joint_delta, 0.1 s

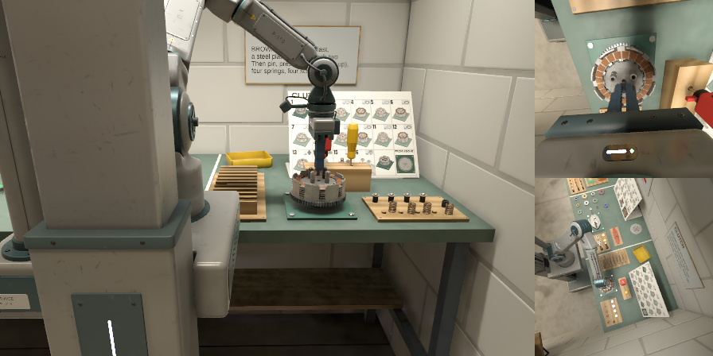R joints -3 45 -68 121 54 53 -7, 337 -322 898, 0 -1 -100, 100 0 0, 7. Torso joints 499. Base. Camera -573 -177 1155, 95 -2 -31, -1 -100 1

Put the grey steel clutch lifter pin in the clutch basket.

R505504510504510489493494 B500500500
